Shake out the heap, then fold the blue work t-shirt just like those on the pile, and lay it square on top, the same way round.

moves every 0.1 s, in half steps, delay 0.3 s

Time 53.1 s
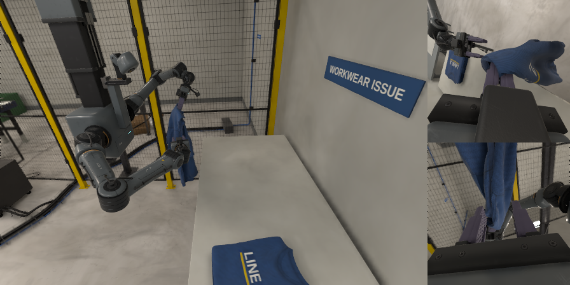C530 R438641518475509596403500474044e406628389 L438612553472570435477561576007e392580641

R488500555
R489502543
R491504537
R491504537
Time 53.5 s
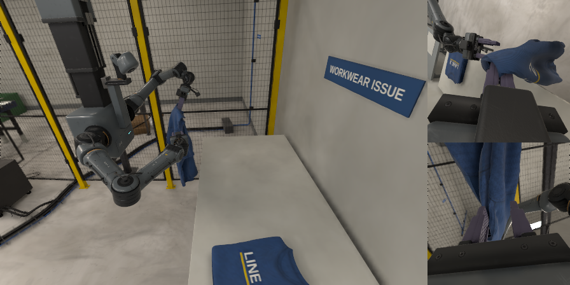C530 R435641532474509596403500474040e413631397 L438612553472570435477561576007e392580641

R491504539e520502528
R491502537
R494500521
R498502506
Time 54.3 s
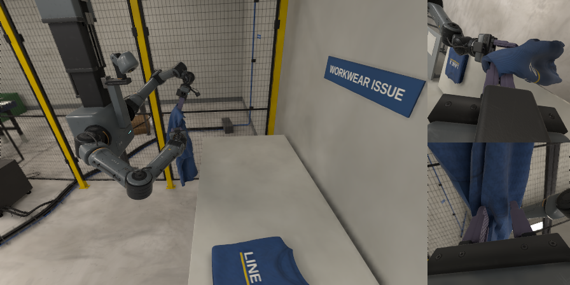C530 R432642545475509596403500475040e419633406 L438612553472570435477561576007e392580641

hold
R500500500
hold
hold
hold
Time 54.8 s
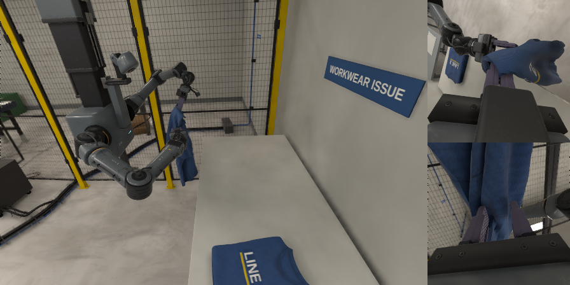C530 R432642544475509596403500475040e419633405 L438612553472570435477561576007e392580641

hold
hold
hold
hold
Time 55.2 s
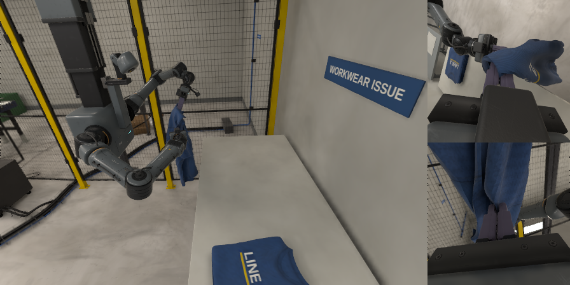C530 R432642544475509596403500475003e419633405 L438612553472570435477561576007e392580641

hold
hold
hold
hold
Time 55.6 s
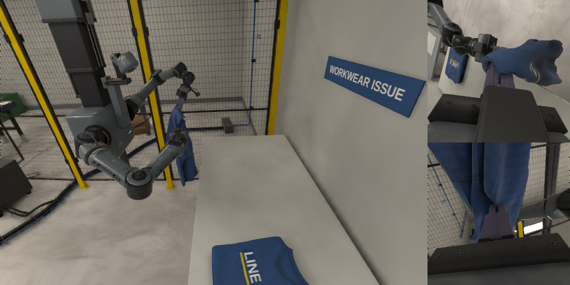C530 R432642544475509596403500475003e419633405 L438612553472570435477561576007e392580641

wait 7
R501488490486502497500
R504476480473504494500
R506470475469504492500
R504470476469504494500
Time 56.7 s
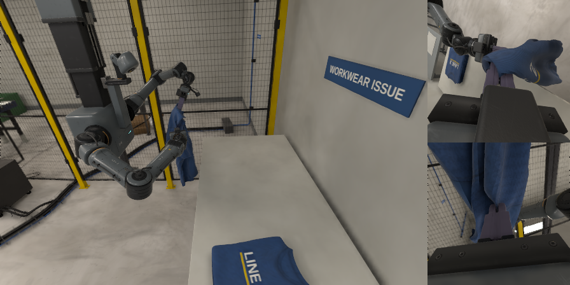C530 R432641544475513596403500475003e419630405 L438612553472570435477561576007e392580641

R506472475467506495500
R506472475467504495500
R504470476469504494500
R504470476469504492500e499422508
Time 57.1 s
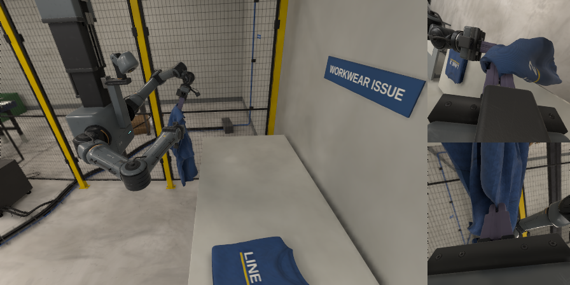C530 R433635538480537591402500479003e419615403 L438612553472570435477561576007e392580642

R504470474469504492500
R506472475471504494500
R503482486482502497500
hold
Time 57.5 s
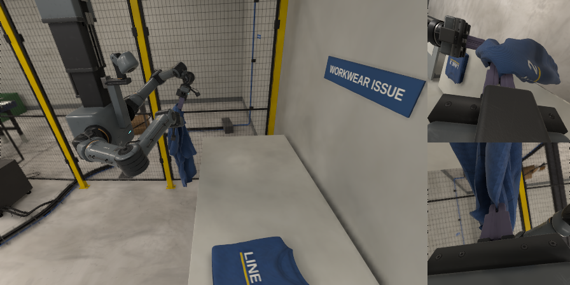C530 R434628532486558580402500482003e419599404 L438612553472570435477561576007e392579642

hold
hold
hold
hold
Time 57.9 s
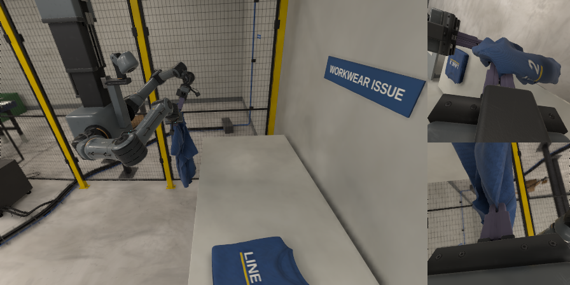C530 R434626530487564575401500483003e419593406 L438612553472570435477561576007e392580642

hold
R500502502
hold
R500500500
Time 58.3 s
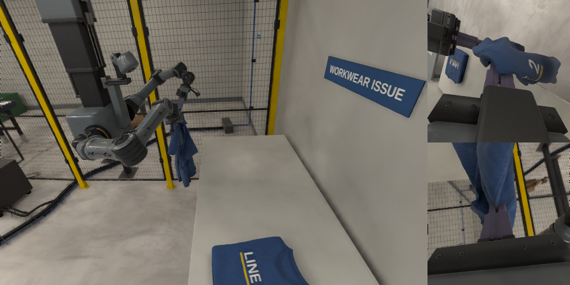C530 R434626530487564576401500483003e419593406 L438612553472570435477561576007e392579642

hold
hold
L500500500500500498539
hold
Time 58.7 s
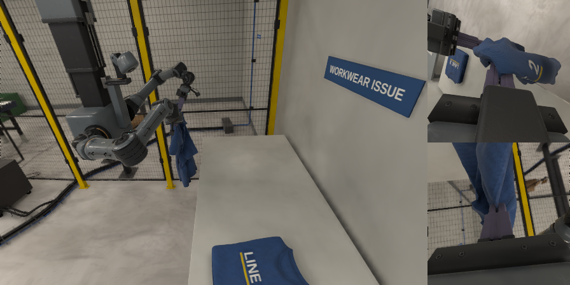C530 R434626531487564576401500483003e419594406 L438612553472570435477561576007e392579642

hold
hold
hold
hold
